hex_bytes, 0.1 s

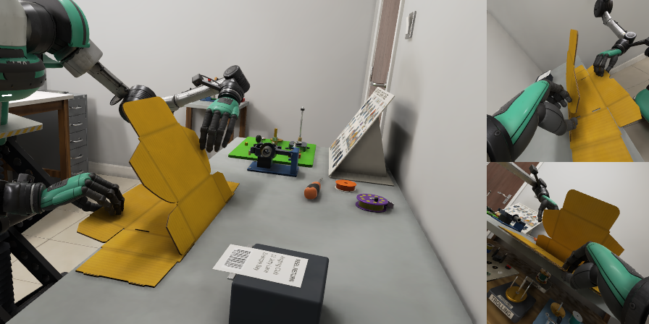R -245 331 790, 77 59 23, 59 -80 10, 1, tips 15 42 124, 20 58 125, 4 58 125, -12 55 122, -28 55 109. L -70 220 959, -17 95 -27, 10 29 95, 34, tips 15 -23 124, 22 -73 125, 4 -70 125, -12 -71 121, -28 -73 110. Base. Camera 344, 2 26 97, 100 -8 0

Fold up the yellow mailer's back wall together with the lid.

800800800800800800FFF8008008008008008008008008008008008008008008008137FD8057727D28A0AAB800800800800800800800800800800800800800800800800800800
